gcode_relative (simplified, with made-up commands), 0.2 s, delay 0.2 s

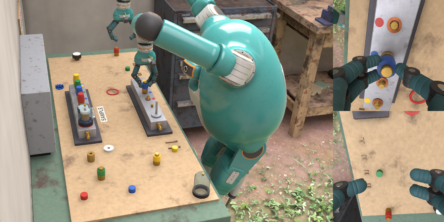R 420 -299 201, 1 0 -100, 98 18 1, 54, tips 0 -36 134, 12 34 134, -12 35 134. L 337 -62 107, 0 1 -100, 95 32 0, 18, tips 0 17 146, 12 -18 147, -12 -17 147. Base. Camera 444 1580 973, -11 -85 -52, -99 10 5

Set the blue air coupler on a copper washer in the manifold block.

T1 G91 G1 X0.0 Y0.0 Z0.0 A0.0 B0.0 C0.0 S54.0
T2 G91 G1 X-0.3 Y0.1 Z-0.2 A0.0 B0.1 C-25.0 S2.4
